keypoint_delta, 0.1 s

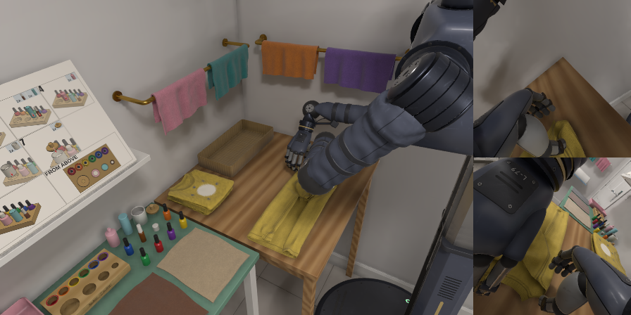R 197 807 1060, 1 100 0, -59 1 -81, 50, tips 15 14 124, 21 79 125, 4 79 125, -13 79 121, -28 82 109. L 317 809 1002, 0 100 0, -56 0 -83, 52, tips 15 -13 124, 21 -81 125, 4 -81 125, -13 -82 122, -28 -83 109. Base. Camera 858, -5 58 82, 100 8 0

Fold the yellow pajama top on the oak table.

R501509501501500504496500497t500500500i500500500m500500500r500500500l500500500 L500506501498500496503500504t500500500i500500500m500500500r500500500l500500500 B500500500
